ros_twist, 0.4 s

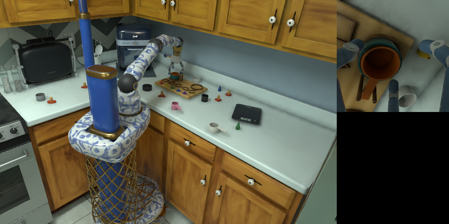R 732 -20 91, 19 14 -97, 91 -40 12, 90, tips 0 -55 147, 45 26 147, -44 28 147. Base. Camera -1049 -700 795, 81 32 -50, 40 -92 4

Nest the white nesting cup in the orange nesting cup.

twist: {linear: {x: -0.003, y: -0.001, z: 0.014}, angular: {x: 0.00, y: 0.00, z: 0.00}}
gripper: {position: 0.086}
thumb: {thumb_x: 0.000, thumb_y: 0.020, thumb_z: 0.000}
index: {index_x: -0.010, index_y: -0.006, index_z: 0.000}
middle: {middle_x: 0.011, middle_y: -0.010, middle_z: 0.000}
cmd_vel: {linear: {x: 0.000, y: 0.000}, angular: {z: 0.000}}
